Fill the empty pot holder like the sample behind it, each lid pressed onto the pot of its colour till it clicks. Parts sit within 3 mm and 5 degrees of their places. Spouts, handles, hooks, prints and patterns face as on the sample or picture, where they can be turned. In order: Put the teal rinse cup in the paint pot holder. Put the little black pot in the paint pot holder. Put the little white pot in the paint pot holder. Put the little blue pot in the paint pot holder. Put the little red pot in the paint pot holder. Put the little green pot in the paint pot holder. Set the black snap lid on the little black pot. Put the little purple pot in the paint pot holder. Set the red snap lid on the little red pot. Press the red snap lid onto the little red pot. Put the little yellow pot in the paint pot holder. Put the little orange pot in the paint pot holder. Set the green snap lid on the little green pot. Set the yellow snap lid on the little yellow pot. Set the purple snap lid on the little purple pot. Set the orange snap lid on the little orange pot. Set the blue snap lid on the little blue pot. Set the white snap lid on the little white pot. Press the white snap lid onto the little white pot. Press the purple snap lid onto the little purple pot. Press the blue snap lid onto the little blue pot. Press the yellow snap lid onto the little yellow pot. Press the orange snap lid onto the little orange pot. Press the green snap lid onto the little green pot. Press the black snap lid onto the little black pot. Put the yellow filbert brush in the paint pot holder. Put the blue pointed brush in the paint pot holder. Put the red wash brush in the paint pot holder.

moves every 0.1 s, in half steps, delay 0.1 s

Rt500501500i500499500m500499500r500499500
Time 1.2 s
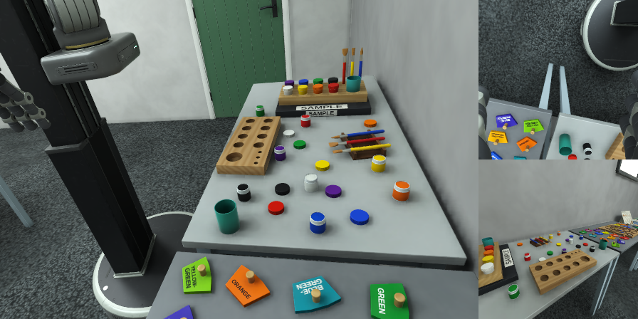C532 R382552372500600500501500600152t500408676i530590678m500590678r470590678e402422447

R510502502500498500500t500509500i500491500m500491500r500491500
R524504504500494500500t500512500i500488500m500488500r500488500
R546514505500486500500t500511499i500489499m500489499r500489499
R570528507500476500500t500508499i500490499m500490499r500490499
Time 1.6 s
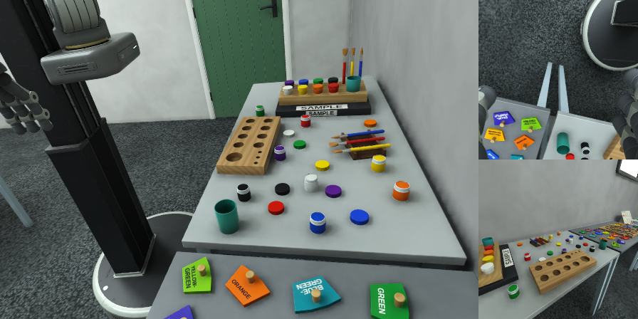C532 R387553373500600500495500600136t500419676i530578678m500578678r470578678e404422448

R584540509500470500500t500507500i500489500m500489500r500489500
R591544510500468500500t500506500i500488500m500488500r500488500
R592546512500468500500t500507500i500488500m500488500r500488500
R589546511500466500500t500507499i500488500m500488500r500488500e528518489
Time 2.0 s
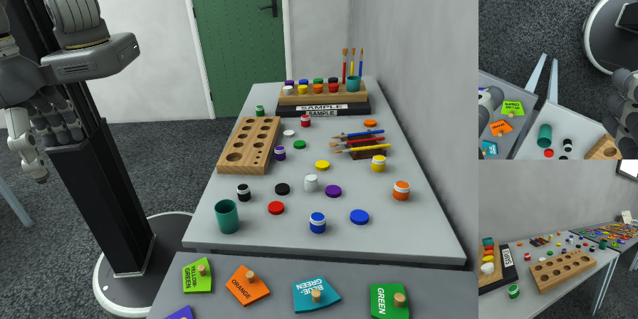C532 R407563375500600500471500596114t500427676i530564678m500564678r470564678e412425446

R589548511499466498500t500508499i500488500m500488500r500488500e528520485
R588548509499468498500t500509500i500488500m500488500r500488500e533522485
R591548510499466498500t500510500i500488500m500488500r500488500
R589548511499466498500t500511500i500488500m500488500r500489500
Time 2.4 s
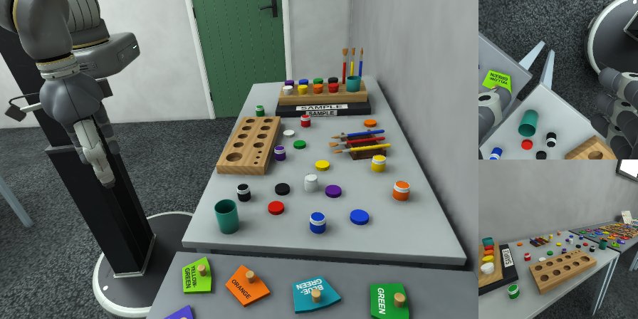C532 R427574377500600500447500585090t500436676i530550678m500550678r470550678e420431442

R587548512500468500500t500511500i500495500m500495500r500495500
R587548510500468500500t500511500i500496500m500496500r500495500
R591550510499466498500t500510500i500498500m500498500
R589550511499466498500t500506500i500499500m500499500r500499500e537538485
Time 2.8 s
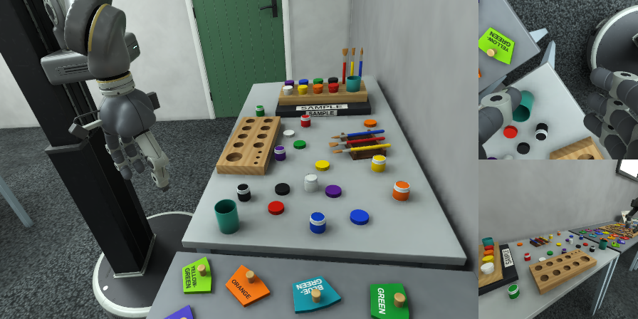C532 R447585380499600501427499568071t500448676i530543678m500543678r470542678e430439439

R587550510499468498500t500506500i500495500m500495500r500496500e537540485
R586550508499468498500i500499500m500499500r500499500e538544487
R586550508499468498500t500505500e540548490
R582548510499468498500t500507499i500498499m500498499r500498499e538548491
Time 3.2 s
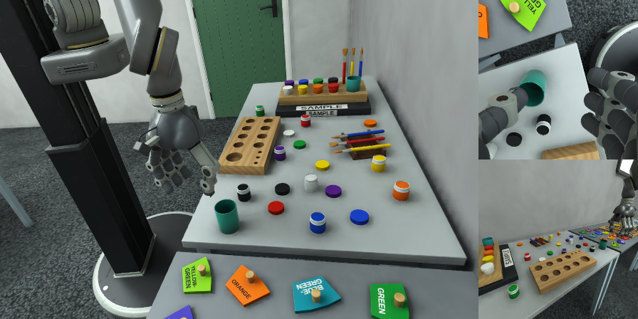C532 R466596382500600501412499548064t500454676i530541678m500541678r470541678e439450437

R566540509499474498500t500513498i500494499m500494499r500494499e530540493
R543530506499484498500t500501500i500501500m500501500r500501500e522530494
R521518503499492498500e512516497
R507506501e502504499
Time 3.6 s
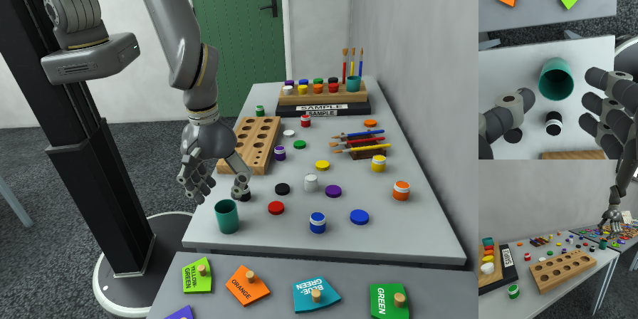C532 R477603383500600501406500535057t500459676i530540678m500540678r470540678e445457436

Re497500499
hold
hold
hold
R500508500
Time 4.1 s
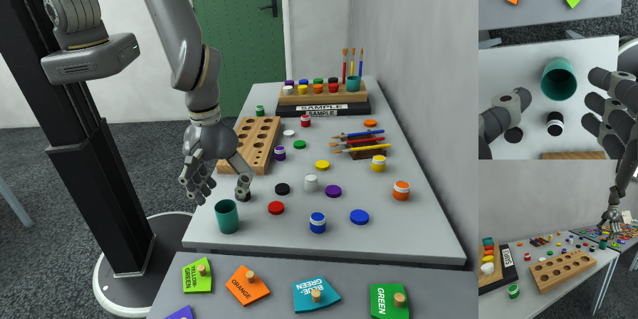C532 R477603383500600500406500535061t500457676i530541678m500541678r470541678e444457435

R500518500
R500534500
R500548500
R500548500
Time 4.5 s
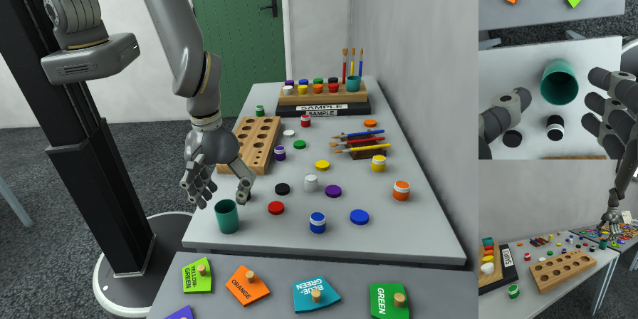C532 R477609383500600500406500535061t500457676i530541678m500541678r470541678e446462433

R500536500t500504500i500496500m500496500r500496500
R500522500498500501500t500505500i500495500m500495500r500495500
R498512501t500505500
Rt500505500i500495500m500495500r500495500
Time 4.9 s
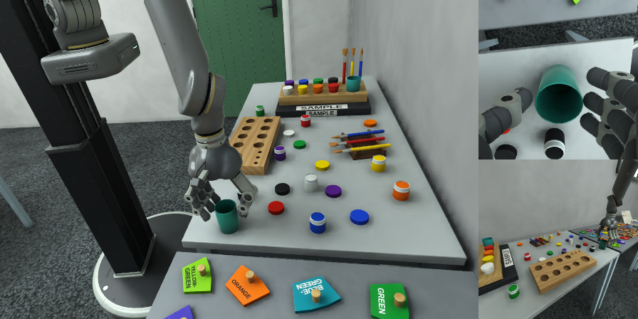C532 R477616383500600500406500535055t500460676i530538678m500538678r470538678e448466432

Rt500501500i500499500m500499500r500499500
Rt500504499i500498500m500498500r500498500
Rt500507498i500497499m500496499r500497499
Rt500511498i500495499m500495499r500495499
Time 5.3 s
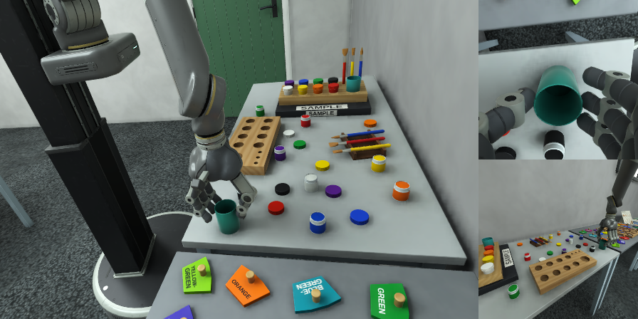C532 R477617383500600500406500535049t500463676i530535678m500535678r470535678e448466432

Rt500509498
R500496500i500496500m500493499r500496500
R500482500t500506499m500491499
R501464506t500504499m500492499e487470506
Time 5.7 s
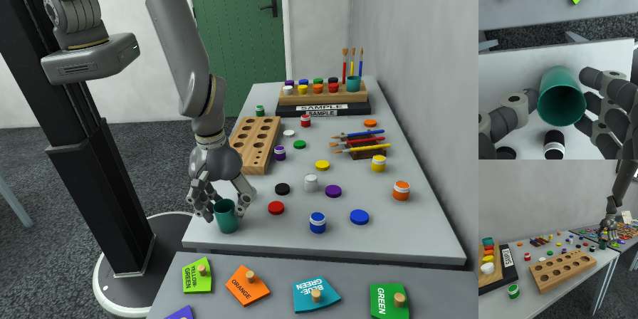C532 R477616383500600500406500535046t500467675i530530677m500537678r470530677e448465433

R501448526500496500500t500503500m500493499e486452522
R502442552500494500500t500502500i500501500m500494499r500501500
R506452579500490500500t500501500i500502500r500502500
R506468597501486502500t500501500m500495499
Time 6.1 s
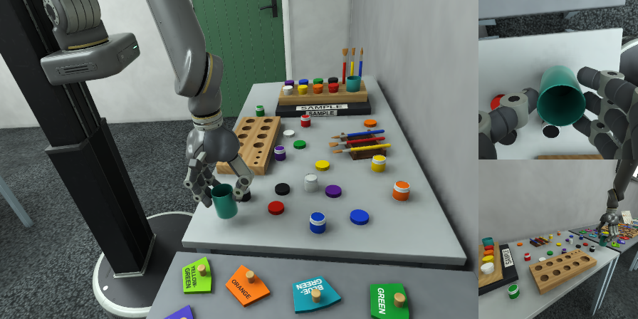C532 R478605391500600499405501532047t500466675i530529677m500536678r470529677e445453441

R505484604501484502500t500501500i500502500r500502500
R506492603500484500500t500501500
R507498605502484499500i500501501r500501501e504474542
R505502606503484501500m500494499e506480541
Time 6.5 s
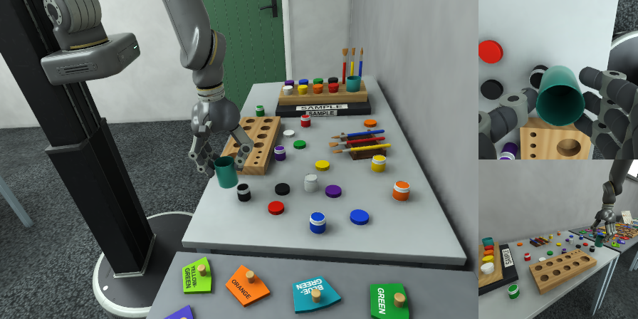C532 R479601414500600499402501520047t500465676i530532677m500536678r470531677e446445452

R505506606501484502500e511484548
R505506606501484502500m500496500
R505506601501484502500
R505508590502486499500
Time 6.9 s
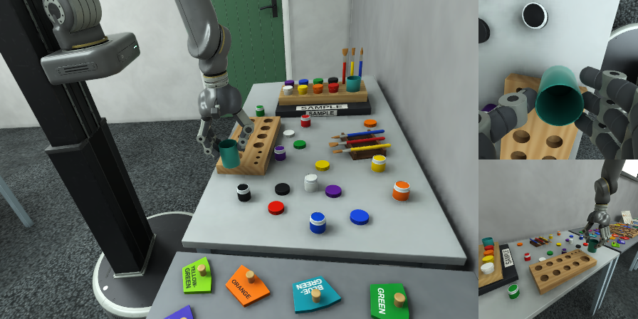C532 R480602438500600500400500508047t500465676i530532678m500535678r470532678e449442464

R504512565502490499500t500501500
R503514539
R501510517501498502500m500497499
R500504504
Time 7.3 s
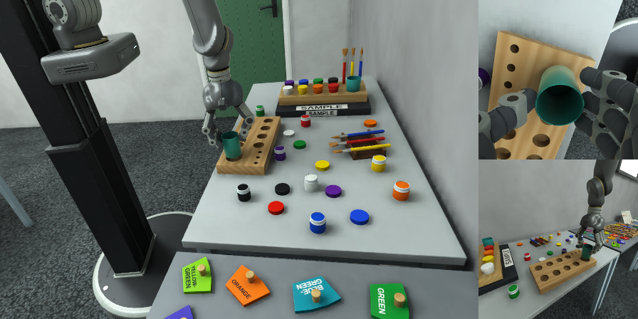C532 R480605451500600500400500501047t500464676i530532678m500535679r470532678e452443469

Ri500501500r500501500
hold
hold
R500504500499500498500
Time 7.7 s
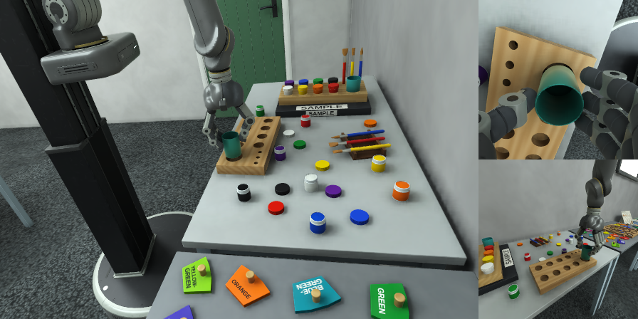C532 R480605451499600500400499501047t500464676i530533678m500535678r470532678e452443469

R497510499
R497514499i500499500r500499500
R500514500500498500500m500496500
R502510499500484500500
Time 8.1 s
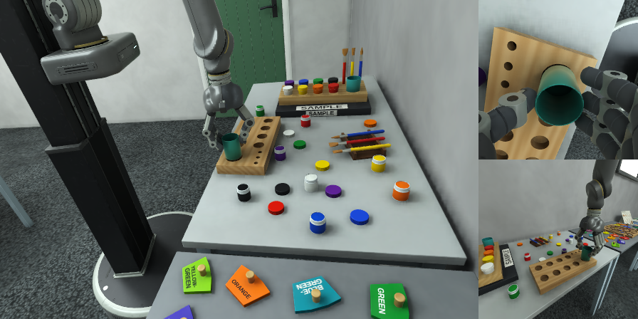C532 R480608451500600500400500501047t500464676i530533678m500535678r470532678e453445468

R500506500500470500500
R500506500500464500500m500497499
R500508500500466500500
R500514500500474500500i500501500r500501500
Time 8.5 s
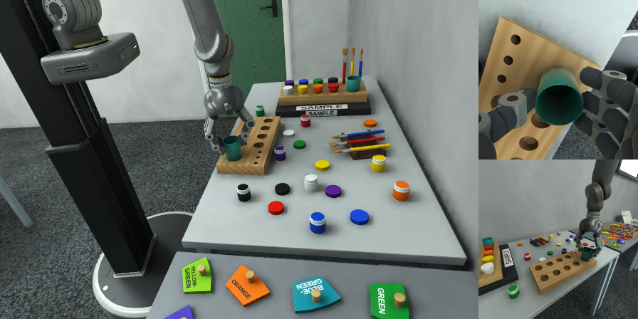C532 R480609451500600500402500478047t500464676i530532678m500535679r470532678e454447465

R500518500500484500500t500501500m500498500
R500514500500492500500i500501500m500499500r500501500
Rt500499500m500501500
Rt500498500i500502500m500502500r500502500
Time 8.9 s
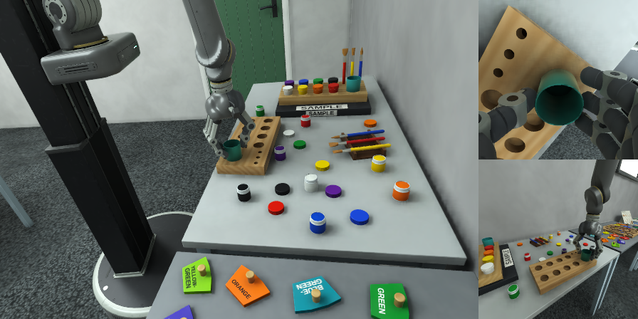C532 R480613450500600500405500468048t500464676i530533678m500536679r470533678e455449464

Rt500496500i500503500m500503500r500503500
Rt500495500i500505500m500504500r500505500
Rt500494500i500507500m500504500r500507500
Ri500505500
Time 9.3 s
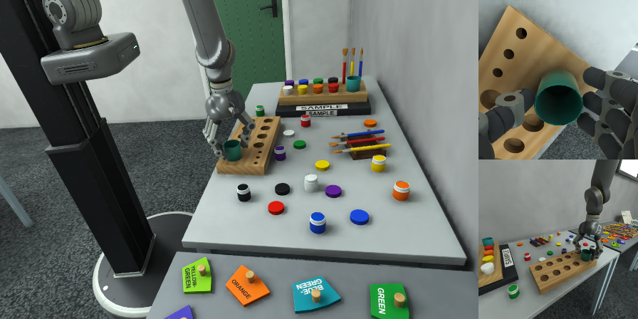C532 R480612451500600500405500468057t500459676i530538678m500540679r470537678e455449464

hold
Rt500499500
hold
R500498500
R500482500
R501468497t500505500i500496500m500495500r500496500
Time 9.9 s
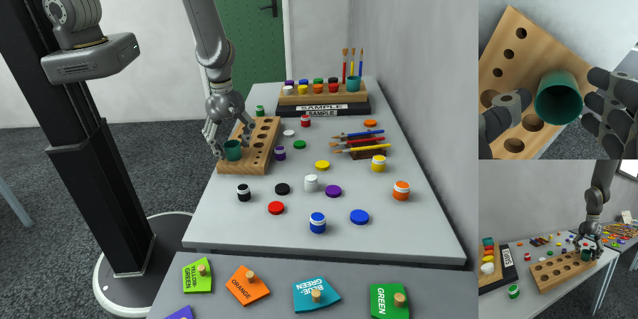C532 R480612451500600500405500468060t500457676i530540678m500541679r470541678e454447464

R503466483t500506500i500495500m500494500r500495500
R505474464500498500500i500495500r500495500
R511490433500496500500t500506500i500495500m500495500r500495500e483502455
R515506409500494500500t500503499i500499499m500498499r500499499
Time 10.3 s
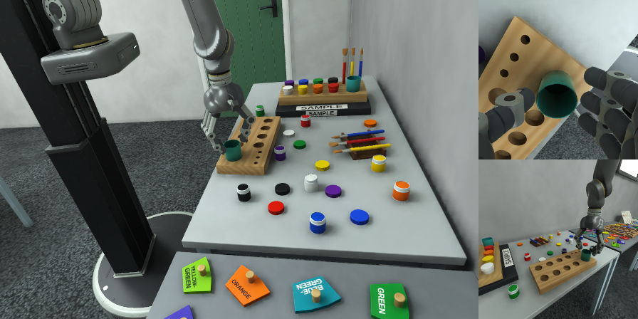C532 R481605445500600499406500467050t500462676i530536678m500536679r470536678e450444461

R516514398502492499500t500506498i500497499m500496499r500497499
R515516396502492499500t500502499i500499500m500498499r500499500
R515518400500492500500t500505499i500497500m500497499r500497500
R515520409500494500500t500507499i500496500m500496500r500496500
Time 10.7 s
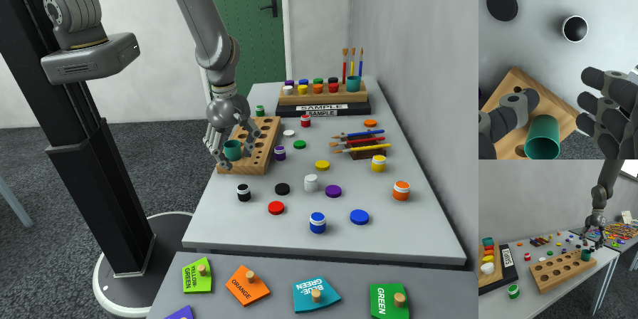C532 R485609422500600500408500462042t500467675i530533678m500532678r470533678e449452446

R510520431499496498500t500499500i500499500m500500501r500499500
R506518457t500497501
R504510480497498499500m500502500
hold
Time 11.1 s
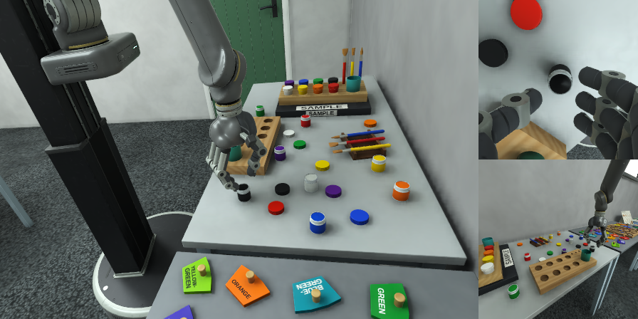C532 R487613409500600501409500459040t500468675i530531678m500531678r470532678e449458439

hold
hold
R500514500
R500528500
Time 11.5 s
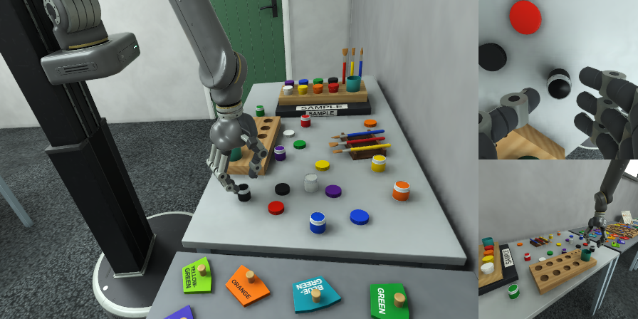C532 R487613409500600500409500458042t500467676i530531678m500532678r470532678e449459439

R498536501
R498532501t500504500i500497500m500496500r500497500
R500522500t500505500i500496500r500496500
R502510499i500496500m500495500r500496500
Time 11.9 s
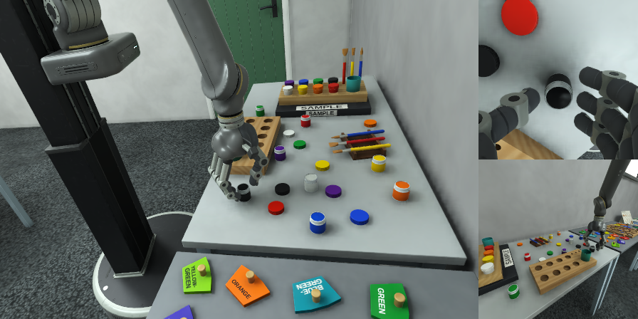C532 R487620409500600500409500458039t500468676i530530678m500530678r470531678e451464438

R500504500t500505500i500496500m500495500r500496500
Rt500504500i500496500m500495500r500496500
Ri500496500r500496500
Rt500501500i500501500m500499500r500501500
Rt500504499i500501500m500498499r500501500
